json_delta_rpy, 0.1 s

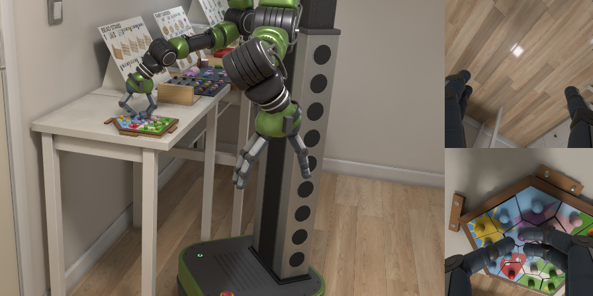R 393 -161 26, 5 0 -100, -99 13 -5, 8, tips 0 -13 129, 12 12 131, -12 12 131. L 341 703 170, 0 0 -100, -100 0 0, 126, tips 0 75 145, 12 -74 147, -12 -74 147. Base. Camera 831 1563 589, -38 -86 -35, -92 38 6

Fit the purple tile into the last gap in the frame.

{"right": {"position": {"x": 0.0, "y": -0.2, "z": 5.6}}}
